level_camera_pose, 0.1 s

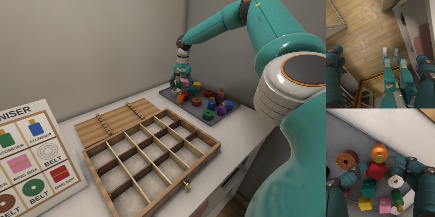R 88 383 721, -2 100 1, -95 -2 33, 47, tips 0 -33 145, 12 32 146, -12 31 147. L -142 265 -283, -1 100 0, -17 0 99, 126, tips 0 75 145, 12 -74 147, -12 -74 147. Base. Camera 1323, -1 58 81, 100 2 0
R522596430498600501405498533047t500500500i500500500m500500500 L464566179499600500483500599126t500500500i500500500m500500500 B500500500

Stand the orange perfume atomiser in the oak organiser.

R522597430498600501405498533047
